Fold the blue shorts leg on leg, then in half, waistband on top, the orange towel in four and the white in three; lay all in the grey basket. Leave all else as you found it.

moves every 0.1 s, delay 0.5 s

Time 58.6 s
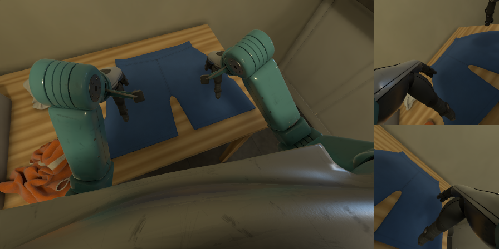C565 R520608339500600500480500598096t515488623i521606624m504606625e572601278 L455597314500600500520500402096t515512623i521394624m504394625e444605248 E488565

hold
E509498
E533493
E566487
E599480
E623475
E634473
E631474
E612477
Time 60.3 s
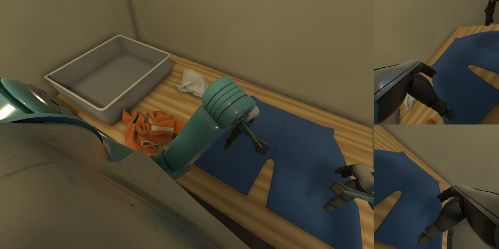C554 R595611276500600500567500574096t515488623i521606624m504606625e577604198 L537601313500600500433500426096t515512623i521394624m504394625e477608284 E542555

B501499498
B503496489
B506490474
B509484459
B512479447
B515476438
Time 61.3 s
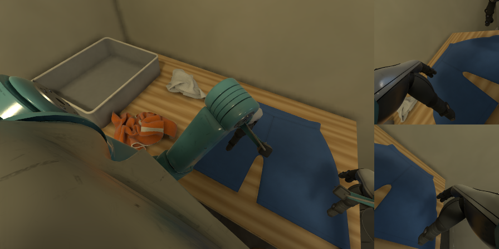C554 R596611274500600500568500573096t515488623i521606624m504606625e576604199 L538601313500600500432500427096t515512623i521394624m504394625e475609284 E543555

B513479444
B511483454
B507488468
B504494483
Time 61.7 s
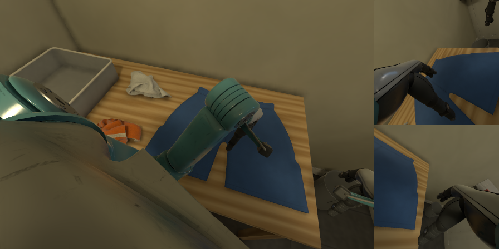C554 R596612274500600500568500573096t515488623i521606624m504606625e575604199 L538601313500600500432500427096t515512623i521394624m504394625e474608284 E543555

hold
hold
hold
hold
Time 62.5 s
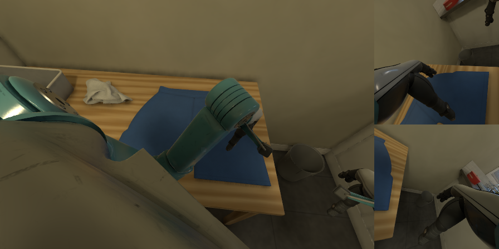C554 R596612274500600500568500573096t515488623i521606624m504606625e577604196 L538601313500600500432500427096t515512623i521394624m504394625e478608284 E543555

R500508500e497510502 L500508500e502508496
R500517500e495520504 L500517500e504517494
R500524500e494527504 L501524500e504523494
R501528500e494527501 L501527501e501525493
R500527500500500500500e495526501 L500526500e501524493
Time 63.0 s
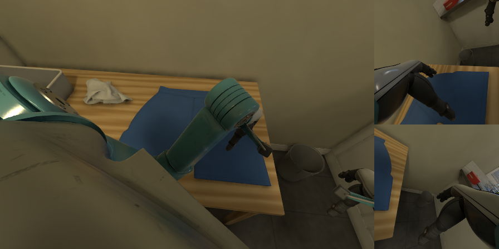C554 R596612275500600500568500573096t515488623i521606624m504606625e576604197 L538601313500600500432500427096t515512623i521394624m504394625e478608284 E543555

R500523500e497525503 L500525500499500501500e502523496
R500521500e497524504 L501525501e502522499
R500521500e498524504 L501526502499500501500e502522500
R500521500e498524504 L501527501499500501500e502523500
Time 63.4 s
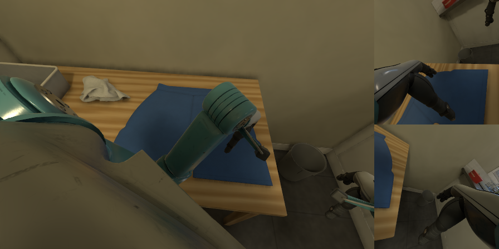C554 R594613273500600500568500573096t515488623i521606624m504606625e573605196 L536602311500600500432500427096t515512623i521394624m504394625e476608280 E543555

R500519500e498525506 L501526501498500501500e503523502
R500513500e498524509 L501519501e507521505
R500505500e498514508 L501509501499500501500e506512504
Re498504503 L501502500500500501500
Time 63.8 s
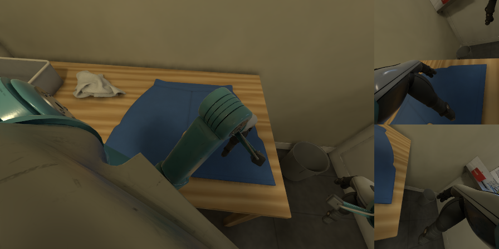C554 R592614271500600500568500573096t515488623i521606624m504606625e569606194 L534604309499600499432498427096t515512623i521394624m504394625e475609276 E543555

hold
hold
hold
R497500503500494500500t500502501i500498501m500498500 L501501508502502501500t500498501i500502501m500502500e497501513
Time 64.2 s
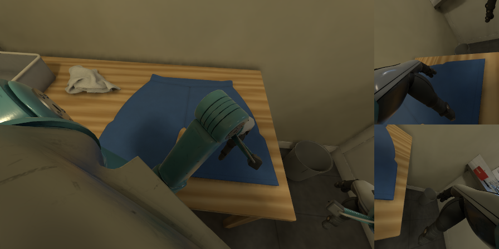C554 R590611268500600500568500573096t515488623i521606624m504606625e566608194 L532604307498600497432496427096t515512623i521394624m504394625e473609274 E543555

R495500505500487499500t500507501i500493501m500492500 L503501517505504501500t500493501i500507501m500508500e493500527
R494500507500484499500t500511501i500489501m500488500 L505501525506504501500t500489501i500511501m500512500e490498538
R493500508500484499500t500512501i500487500m500488500 L505500529506504501500t500488500i500513500m500512500e489494542
R491499509500484500500t500512500i500489500m500488500 L506500533505504501500t500488500i500511500m500512500e488491545
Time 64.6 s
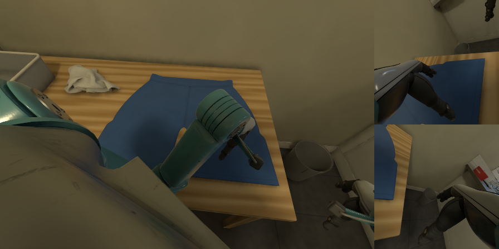C554 R590611268500600500568500573096t515488623i521606624m504606625e565609195 L532604307497600497432496427096t515512623i521394624m504394625e474610274 E543555

R490499510500484500500t500512500i500489500m500488500 L506501535505505502500t500488500i500511500m500512500e486488545
R490499510500484499500t500511500i500490500m500488500 L507502538506505502500t500494500i500510500m500512500e487487540
R490499511500484499500t500505500i500495500m500495500 L507501539506504501500t500492500i500505500m500501500e491488530
R490500511499485500500t500504500i500496500m500496500 L507501540506504501500t500498500i500501500m500501500
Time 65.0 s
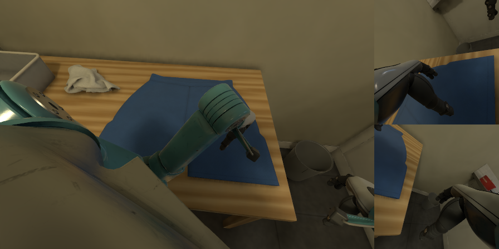C554 R587611270501600500554500584085t515497624i521596626m504597625e567608194 L534604315495600504428499430085t515503624i521404626m504403625e472609284 E543555

R490500511499485500500m500499500 L507501540506504501500t500499500i500501500m500501500
R490500511500484499500t500511499i500492499m500496499 L507502540506504501500t500490499i500508499m500506499
R490500510500484499500t500499500i500499500m500499500 L507502538506505501500t500498500i500502500m500502500
R491500509500484500500t500499500i500501500 L506502536506505501500t500494500i500504500m500502500
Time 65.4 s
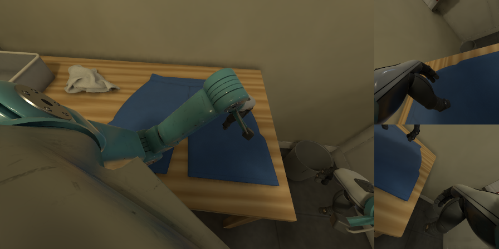C554 R583610274502600500533499594058t515510625i521583625m504583625e570607195 L536604331493599512424503435059t515492624i521417625m504417625e467605302 E543555

R491500509500484500500 L506502534506504501500t500503500i500497500
R492501508501485500500t500499500 L506503532505504502500t500502500i500498500
R492501508501485499500 L506504531504504503500
R492503507500485499500 L505505531503503503500
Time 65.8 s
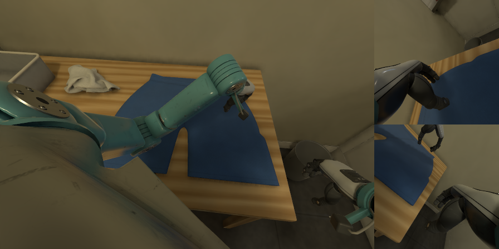C554 R579610279503600500511500599047t515516624i521577625m504580625e573605198 L539605348492597521420506441050t515485624i521422625m504419625e466600311 E543555

R492504508500485499500 L506507531503503503500
R492506507501484500500 L506509532504504503500
R492507507501484500500 L506511532504504503500
R493508507501485499500 L506512531503503503500
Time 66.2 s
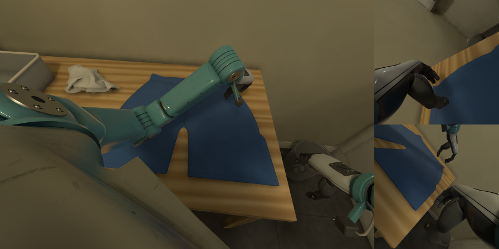C554 R576611283504600501488500599052t515513624i521580625m504580625e576603200 L542606362491595529416508446051t515486624i521420625m504420625e465596317 E543555

R493508508500485499500 L506512531503503503500
R493509507500485500500 L505512529503504503500
R493509506501485500500 L505512528503504502500
R493508505501485499500 L505512526504503502500
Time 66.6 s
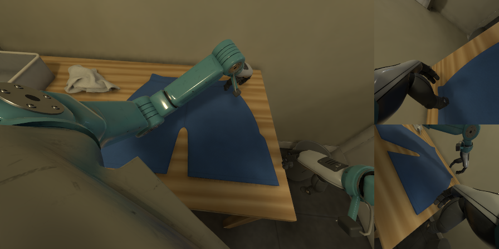C554 R572613286505600503465499594052t515513624i521580625m504580625e578602202 L544609376488593533413506451052t515487624i521420625m504420625e468592322 E543555

R494508505501485499500 L505512523504503503500
R495508505500484499500 L504511520503504503500
R496507504500484499500 L503509518503504503500
R497506503500485499500 L503508515503503503500
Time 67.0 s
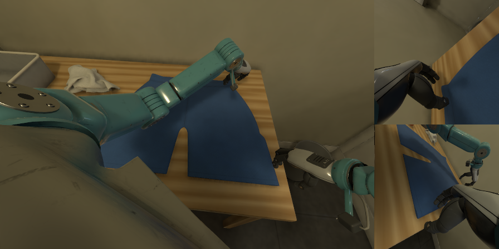C554 R569616289505600504446499584052t515513624i521580625m504580625e580600205 L547614389485591538410504456052t515487624i521420625m504420625e471587325 E543555

R497505502501486500500 L502507511503503503500
R499502501501491500500 L501504506
hold
R500500500
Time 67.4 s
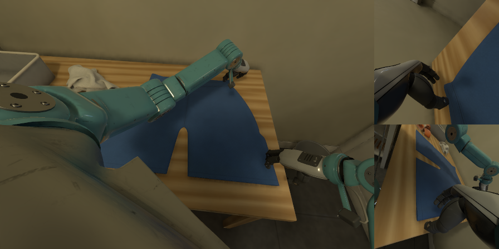C554 R567619291505600506428500569052t515513624i521580625m504580625e581599208 L549619399483589543408502460052t515487624i521420625m504420625e476582328 E543555

hold
R500501500
R500503500499500501500 L500503500
R500507500 L501506499
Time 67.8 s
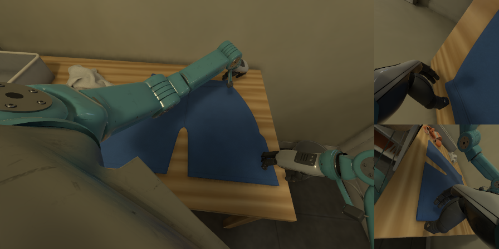C554 R566621292505600508417500556052t515513624i521580625m504580625e582597211 L549621403482587546407500463052t515487624i521420625m504420625e479579329 E543555

R500510500500500502500e494505498 L501510499501500499500
R500512499 L501511499
R500512499500500502500 L501512500
R501512499 L501511500500500499500
R501511499500500502500 L501510499
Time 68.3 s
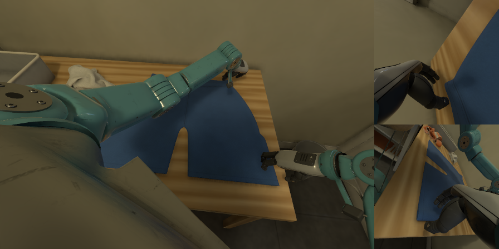C554 R566622292504600507417499556052t515513624i521580625m504580625e582597211 L549622403482587546407500463052t515487624i521420625m504420625e479579329 E543555

R500508500500500502500 L500507499
R500507500 L500506499
L500505500500500500500
L500505500
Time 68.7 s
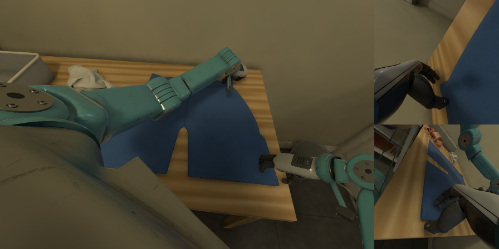C554 R566627292501600507418497556052t515513624i521580625m504580625e580598210 L550627403483587547407501463052t515487624i521420625m504420625e480580327 E543555

Rt500501500
Rt500504500i500497500m500497500 Lt501497500i501502500m500503500
R499505500t500506500i500495500m500495500 L499504499t501495500i501505500m500505500
R498504501m500495500 L497504499
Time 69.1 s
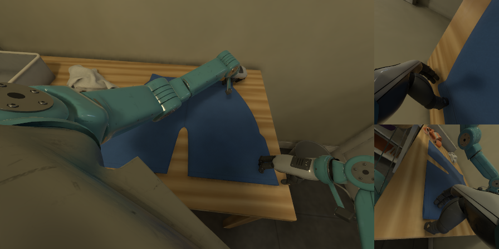C554 R566628292500600507418496557053t515513624i521580625m504580625e580599210 L550628403484587547407503463052t514487624i520420625m504420625e481581327 E543555

R497504502i500495500m500495500 L496504499t501495500m500505500
R497504502i500495500m500495500 L496504499t501495500i501505500m500505500
R497504502i500495500m500495500 L496504499m500505500
R497504502t501501500i500495500m500495500 L495504499t501496500m500505500
R497504502i500495500m500495500 L495504499t501496500i500505500m500505500
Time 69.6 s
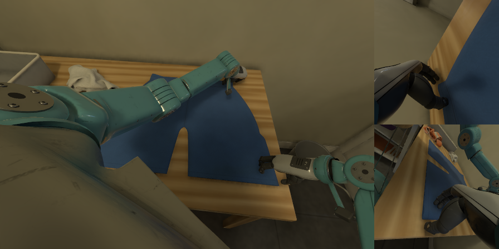C554 R566628292501600507418497557049t515513624i521577625m504576625e580599210 L550628403484586548407503463048t514485624i520421625m504424625e479582327 E543555

R497504502i500494500m500495500 L495504499t501496500m500505500
R497504502i500494500m500495500 L495504499499500501500t501496500i500505500m500505500
R497504502i500494500m500495500 L496504499t501496500i501505500m500505500
R497504502t501503500i500494500m500495500 L496504499t501497500i501505500m500505500
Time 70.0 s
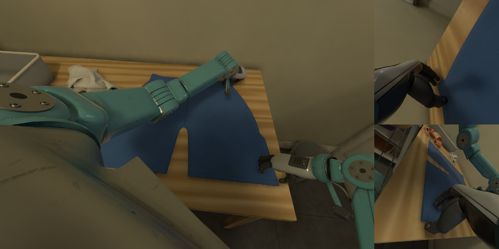C554 R565628293500600507418496556044t514513624i521573625m504571625e580599211 L549628402484586548407503463041t514482624i521423625m504429625e478582327 E543555

R497504502i500494500m500495500 L495504499t501497500i501506500m500505500
R497504502i500493500m500495500 L495505499t500496500m500505500
R497504502i500493499m500495499 L495505499i500506499m500505500
R498504501i500493499m500495499 L495505499t500497500i500507499m500505500
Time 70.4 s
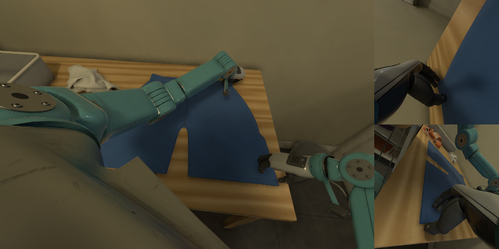C554 R564628293500600507418496556041t515510624i521568626m504566625e579599211 L548628402485586548407503464032t515477624i520426625m504435625e477583327 E543555

R498504501t500502500i500493499m500495500 L495505499t500496500m500505500
Ri500494500 Lm500505500
Ri500494500m500496500 Lt501496500i501505500m500505500
Ri500498500m500495500 L497505500t501496500m500505500
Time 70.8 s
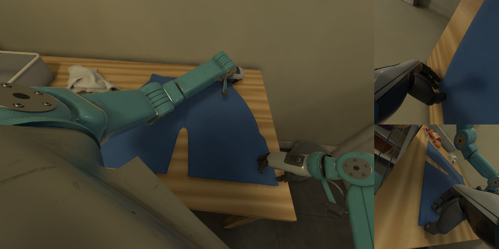C554 R562628294500600507418496556034t515511624i521561626m504559625e579599212 L547628401485586548407504464024t515473624i521428626m504441625e475584327 E543555

Ri500500499m500495500 Lt501496500i500506500m500505500
Rm500495500 Lt500496500i500507499
Rt500510500i500494498m500499499 Lt500496500i500508499
Rt501521497i499486496m500497497 Lt500496500i500508499
